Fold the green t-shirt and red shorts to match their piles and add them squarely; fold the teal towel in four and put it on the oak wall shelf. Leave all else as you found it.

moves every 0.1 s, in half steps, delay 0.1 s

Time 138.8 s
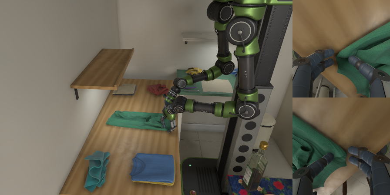C531 R539720561495600497581506558029t500476645i512523646m488523646e636646599 L533720522495600505431493572030t500524645i512477647m488477647e623646470

R502506500 L500506500
L502506498
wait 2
L502504500
Lm500499501
Rt500499501
Rm500500501 Lt500501501
hold
Li500499501
Rt500504500i500497500m500496500 Lt500496500i500503500m500503500
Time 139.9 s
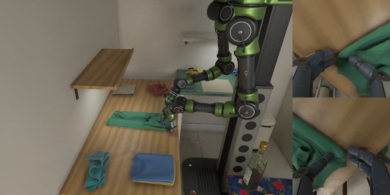C531 R539720561495600496581507558029t500476646i512523646m488523647e636646599 L533720522495600505431493572030t500524646i512477647m488478647e623646470

R500504500t500506500i500496501m500495500 L500504500t500495500i500505500m500505500
R498504498m500495500 L500504502t500494500
Rt500506500i500495500m500495500 L498504502t500494500i500505500m500505500
R500504498t500506500i500494500m500495500 L500504502t500494500i500505500m500505500
R500504498t500506500i500494500m500495500 L500504502t500494500i500505500m500505500
R500506498t500506500i500495500m500495500 L500504502t500494500i500505500m500505500
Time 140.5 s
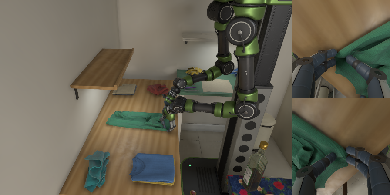C531 R538720561494600496581507558015t500483646i512516647m488516647e635646599 L532720522494600505431492572016t500517646i512484647m488484647e623646470

R500506498t500506500i500494500m500495500 L500506502t500494500i500505500m500505500
R500504500t500501500i500494500m500495500 L500506502t500494500i500505500m500505500
R500504500i500494500m500494500 L500506502t500499500i500505500m500505500
R500506500i500494500m500494500 Li500505500m500505500
R498506498i500494500m500494500 L500504500i500506500m500506500
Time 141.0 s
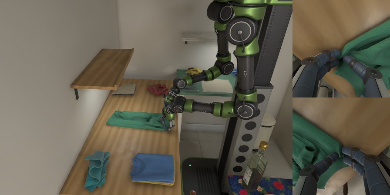C531 R538720560494600496581507558004t500487646i512508647m488508647e635646598 L531720523494600505431492572004t500512646i512491647m488491647e622646470

R498504498i500494500m500494500 L500504502t500501500i500506500m500506500
R498504498i500494499m500493499 Li500506500m500507500
Rt500509496i500492496m500493496 Lt500499500i500504499m500504499
Rt500518492i500486493m500487493 Lt500490496i500508496m500508496
Rt500525487i500481489m500482490 Lt500481491i500514492m500514492
